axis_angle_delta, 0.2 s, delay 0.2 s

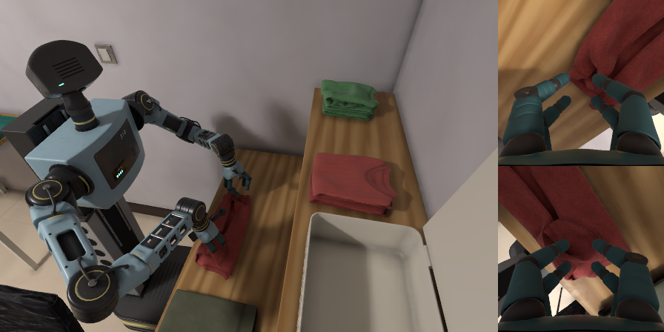R 416 -97 75, 15 17 -98, 74 -67 0, 30, tips 19 -23 131, 19 23 131, -19 23 131, -19 -23 131. L 457 166 72, 26 -8 -96, -77 -62 -16, 29, tips 18 23 131, 19 -23 131, -19 -23 131, -19 23 131. Base. Camera 663 -604 921, -15 72 -67, 99 16 -5

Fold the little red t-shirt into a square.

right position: 0.7 -1.6 -0.2; rotation: -0.03 0.02 1.00 16.8; gripper: 3.0; index: 0.0 0.0 0.0; middle: 0.0 0.0 0.0; ring: 0.0 0.0 0.0
left position: -0.5 -0.1 0.0; rotation: 0.27 0.11 -0.96 19.7; index: 0.0 0.0 0.0; middle: 0.0 0.0 0.0; ring: 0.0 0.0 0.0
base: 0.0 0.0 0.0
